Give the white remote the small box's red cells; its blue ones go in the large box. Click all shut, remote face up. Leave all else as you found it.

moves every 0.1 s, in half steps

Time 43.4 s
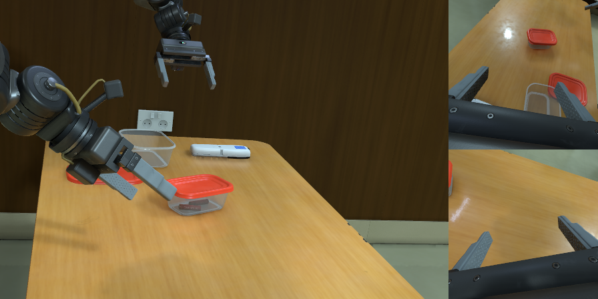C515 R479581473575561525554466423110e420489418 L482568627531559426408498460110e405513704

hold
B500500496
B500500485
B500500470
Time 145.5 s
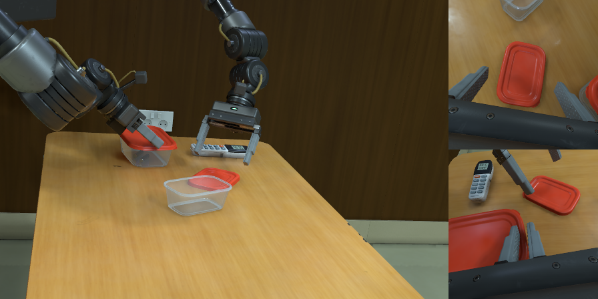C515 R469599605572564526539493408015e432555514 L505603601479579443406500535110e481504670

hold
R499492503498496501500
R497480508499492503495
R489476522500480506500
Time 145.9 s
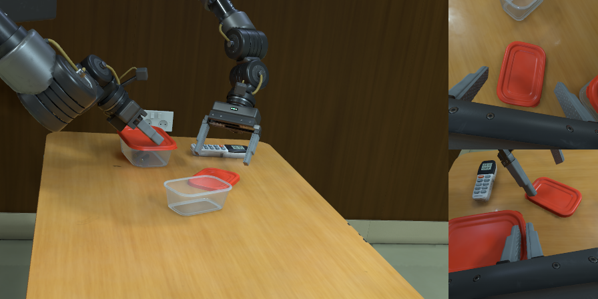C515 R469597606571565528543493410009e432556514 L505603601478579443406500535110e481504670

R481482538501466508497
R477490550503454507497
R475492557504446505500e469528493
R474496553508446503497e491508495
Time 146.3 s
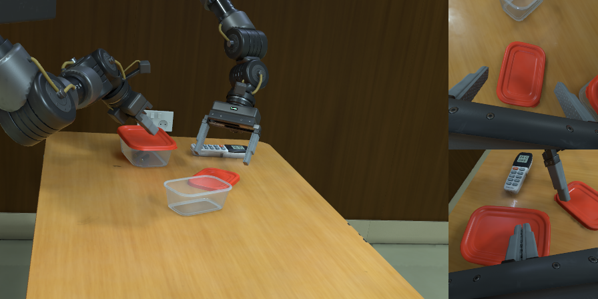C515 R464595616555567550570496428000e425563512 L505603601479579443406500535110e481504670

R476496548510450503500e507494497
R480496536509462501500 L499500498
R486496525506474500500 L499500498
R491498514504486499500
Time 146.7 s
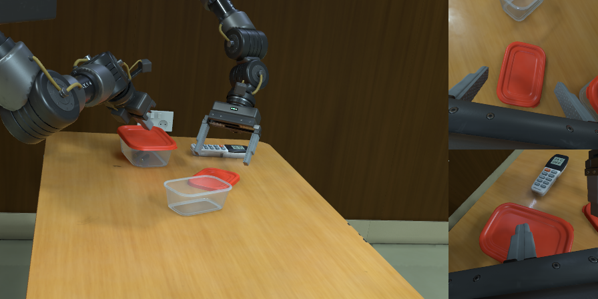C515 R460594623541564565585500447000e426562511 L505603601479579443406500535110e481504670

hold
R499500503500498500500
hold
hold
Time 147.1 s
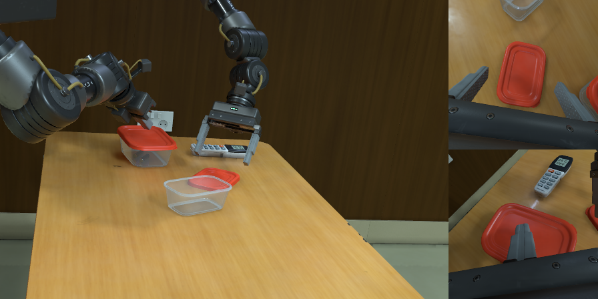C515 R460594624540564566586500448000e426561512 L505603601479579443406500535110e481504670

R498516501
R499530503
R498536501
R498530501e504498499
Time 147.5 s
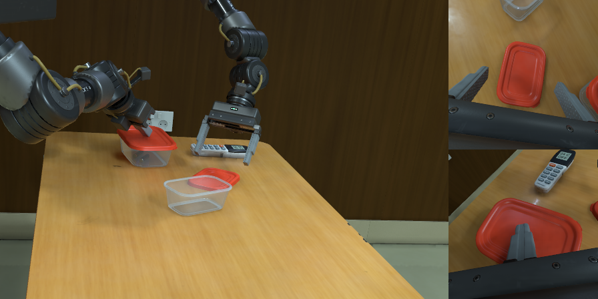C515 R460599624540564566586500448000e426562512 L505603601479579443406500535110e481504670

R497530499
R500536496
R502538495 L501502502
R502536495
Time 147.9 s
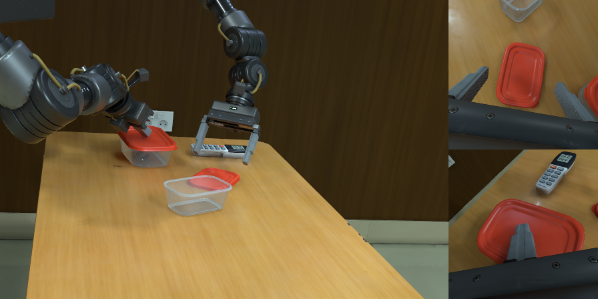C515 R460599625541561568586500448000e426561511 L505603601479579443406500535110e481504670

R502528495
R502516495
R502500495
R503482497
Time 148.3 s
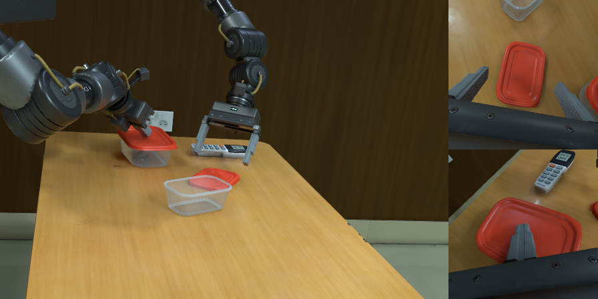C515 R460599624540564566586500448000e427561511 L505603601479579443406500535110e481504670

R504472499
R501472497
R499484498
hold
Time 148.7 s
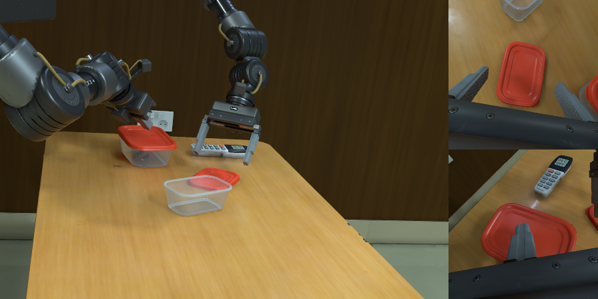C515 R460594624540564566586500448000e428560511 L505603601479579443406500535110e480504670

hold
hold
R508500482
R515500462
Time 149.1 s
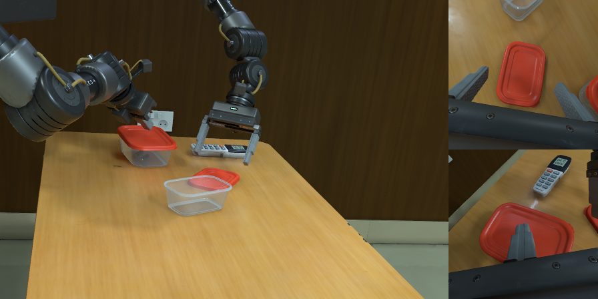C515 R461594621540564565586500448000e428560511 L505603601479579443406500535110e481504670

R524500437
R530500424
R533500416e502500424
R531504416e499500427
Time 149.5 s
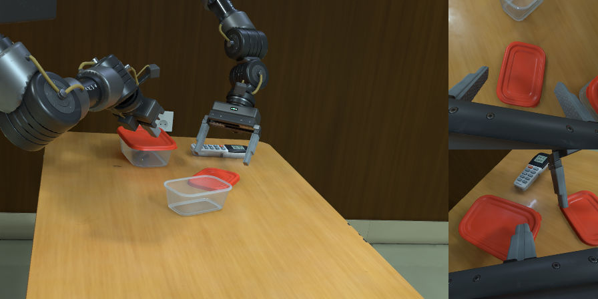C515 R467594606540564565586500448000e430560497 L505603601478579443406500535110e481504670

R524520437
R516538464
R506546487
R498544501
